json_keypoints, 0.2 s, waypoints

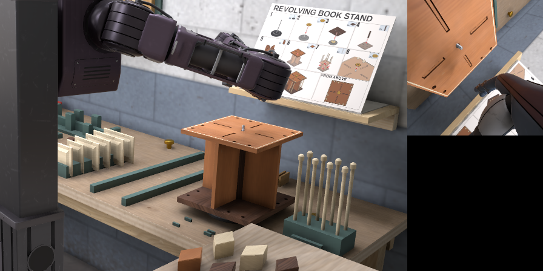R 588 -102 370, 69 -61 -40, 43 78 -45, 81, tips 13 -10 103, 20 88 105, 5 89 105, -9 33 57, -18 32 52. Base. Camera -660 -1161 696, 67 70 -27, 73 -68 6
{"arm": {"points": [505.9, -29.1, 417.7, 566.7, -141.3, 392.6, 610.1, -62.6, 347.4], "thumb": [12.7, -10.0, 102.9], "index": [19.7, 88.3, 104.6], "middle": [5.2, 89.0, 105.3], "ring": [-8.6, 33.3, 57.1], "little": [-18.3, 32.3, 52.3]}, "base": [0.0, 0.0, 0.000]}

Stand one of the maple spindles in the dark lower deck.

{"arm": {"points": [510.8, -39.1, 417.9, 567.5, -151.1, 383.6, 612.4, -70.7, 343.0], "thumb": [12.6, -6.7, 104.0], "index": [19.7, 86.9, 104.9], "middle": [5.2, 86.8, 105.2], "ring": [-8.6, 33.3, 56.5], "little": [-18.2, 32.3, 51.3]}, "base": [-0.1, -0.6, 0.000]}
